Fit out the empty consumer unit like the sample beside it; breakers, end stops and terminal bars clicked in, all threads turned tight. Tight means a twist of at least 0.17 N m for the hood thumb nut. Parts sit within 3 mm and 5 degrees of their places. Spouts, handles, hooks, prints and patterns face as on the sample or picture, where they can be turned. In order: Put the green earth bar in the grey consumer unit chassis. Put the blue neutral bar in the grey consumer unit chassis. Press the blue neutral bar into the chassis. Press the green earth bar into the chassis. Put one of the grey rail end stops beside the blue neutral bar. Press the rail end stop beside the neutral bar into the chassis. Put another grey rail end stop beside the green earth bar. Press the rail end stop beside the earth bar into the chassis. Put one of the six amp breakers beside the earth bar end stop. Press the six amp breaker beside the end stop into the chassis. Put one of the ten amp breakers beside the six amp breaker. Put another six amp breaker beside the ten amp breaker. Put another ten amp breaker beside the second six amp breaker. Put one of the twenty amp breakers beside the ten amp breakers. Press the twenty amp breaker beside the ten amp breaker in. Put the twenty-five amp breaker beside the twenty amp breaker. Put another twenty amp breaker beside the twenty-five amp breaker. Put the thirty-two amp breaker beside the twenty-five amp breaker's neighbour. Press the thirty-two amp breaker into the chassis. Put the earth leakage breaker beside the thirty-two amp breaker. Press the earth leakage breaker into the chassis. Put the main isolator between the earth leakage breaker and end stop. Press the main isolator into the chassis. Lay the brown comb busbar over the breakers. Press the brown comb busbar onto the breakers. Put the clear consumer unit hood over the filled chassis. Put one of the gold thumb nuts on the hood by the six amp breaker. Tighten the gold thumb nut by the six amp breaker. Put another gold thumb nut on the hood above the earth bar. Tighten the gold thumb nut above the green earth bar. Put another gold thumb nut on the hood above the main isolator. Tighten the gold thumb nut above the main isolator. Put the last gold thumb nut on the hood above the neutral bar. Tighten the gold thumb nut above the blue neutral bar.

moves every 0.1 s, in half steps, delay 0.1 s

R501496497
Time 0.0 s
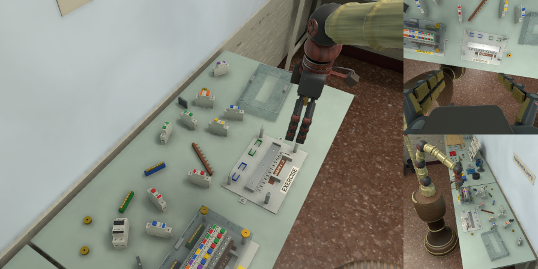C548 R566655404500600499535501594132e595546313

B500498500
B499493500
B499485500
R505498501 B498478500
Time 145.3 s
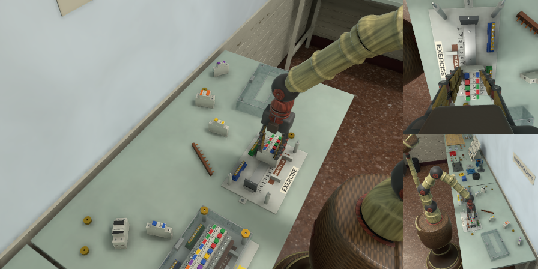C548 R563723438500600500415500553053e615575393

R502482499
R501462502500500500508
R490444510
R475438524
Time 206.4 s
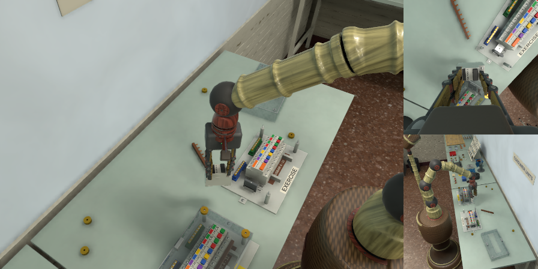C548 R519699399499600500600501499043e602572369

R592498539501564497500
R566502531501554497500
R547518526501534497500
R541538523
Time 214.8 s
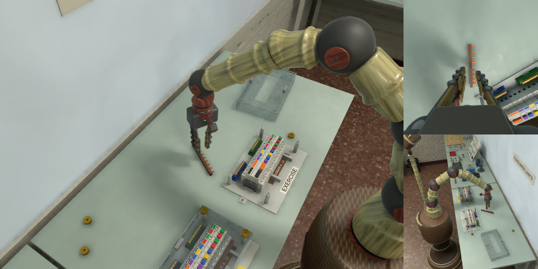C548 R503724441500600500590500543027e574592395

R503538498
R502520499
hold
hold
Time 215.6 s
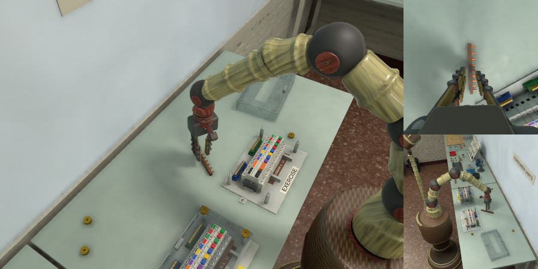C548 R503732441500600500590500543027e571596397

R501516502500500500473
R503520501
R502518499
R502508499
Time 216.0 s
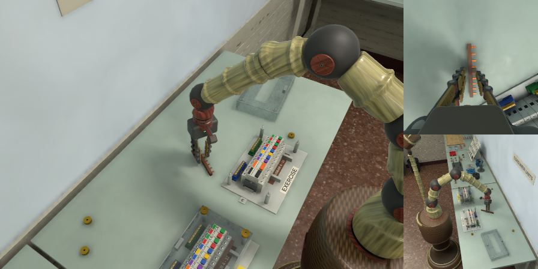C548 R503736442500600500590500543027e570598398

R502500499
hold
hold
hold
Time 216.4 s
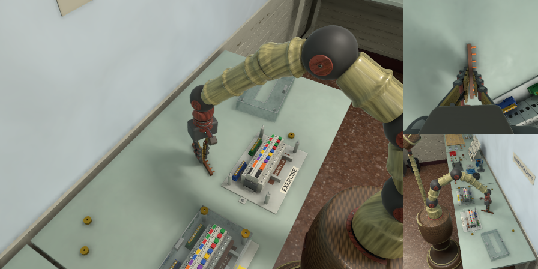C548 R503737442500600500590500543009e569598398

hold
R502480499
R502456499
R502424499
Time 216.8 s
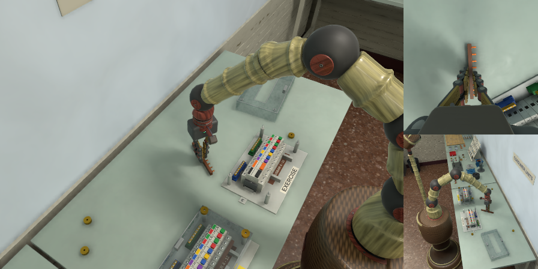C548 R503735442500600500590500543009e570598398

R505400497
R516392495
R529400495499494498500
R542434492499470498500
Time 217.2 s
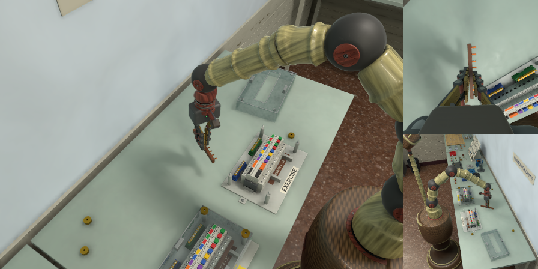C548 R505715441499600500590500543009e577589393

R554470489501444497500
R572492488501430497500
R584496486502426499500
R594496482500424500500
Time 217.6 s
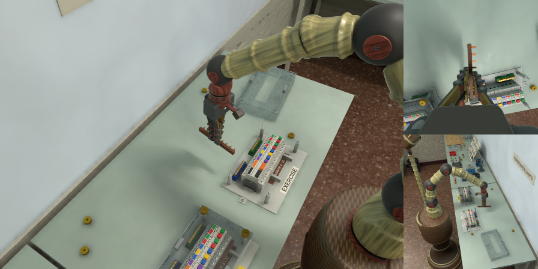C548 R517709439500600500565500576009e587582388

R596496481501424497500
R594496482501424497500
R592498484501424497500
R592498484501424497500
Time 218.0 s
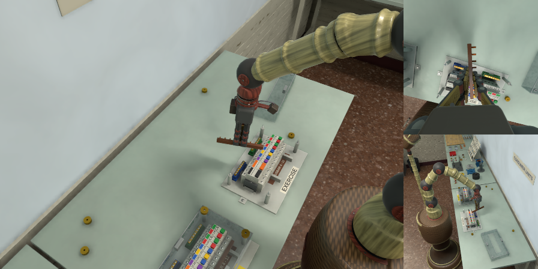C548 R538709435499600500513500599009e601576382

R592498484501424497500
R595496484501422497500
R593496485501424497500
R590498485501426497500
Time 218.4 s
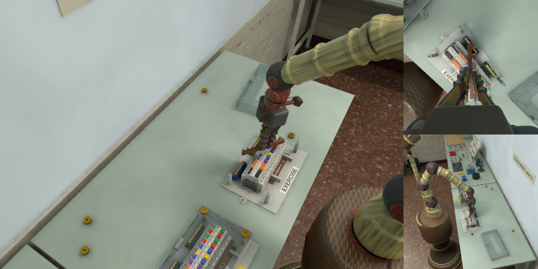C548 R557709432499600500458499591009e613572375

R583500484501428497500
R565504488501436497500
R544510493501450497500
R532530495501472497500
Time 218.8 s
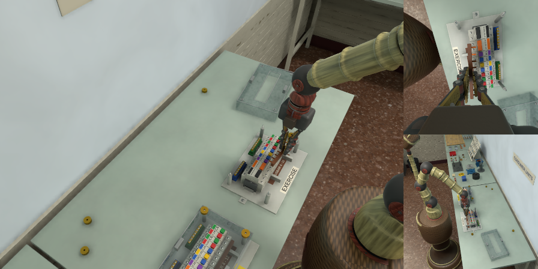C548 R573710429499600500420499559009e622571369

R526550497
R517558497
R508554498
R503538498
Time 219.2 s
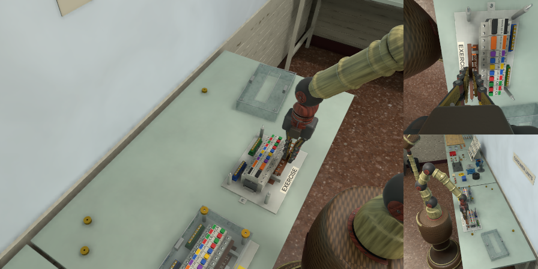C548 R577721428500600500415500553009e619573372

R502520499
R502506499
hold
hold
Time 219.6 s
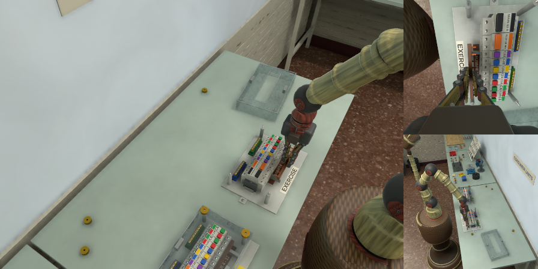C548 R577725428500600500415500553009e617575376

hold
hold
hold
R500496500
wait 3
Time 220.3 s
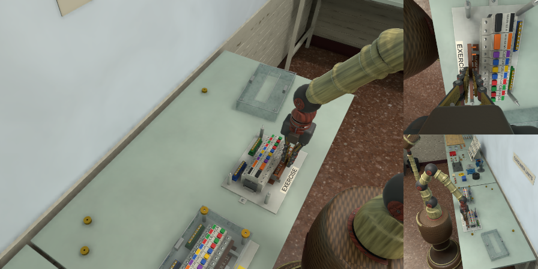C548 R577725428500600500415500553009e616575376

R502508499
R502518499
R502520499
R500514500500500500510
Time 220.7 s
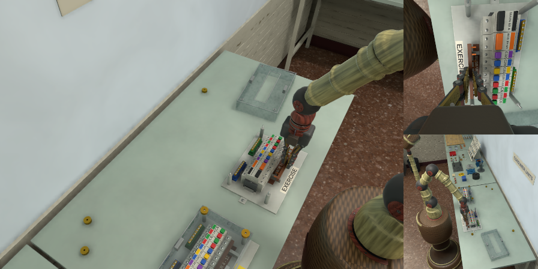C548 R577728428500600500415500553009e615575378

R502512499
R503510498
hold
hold
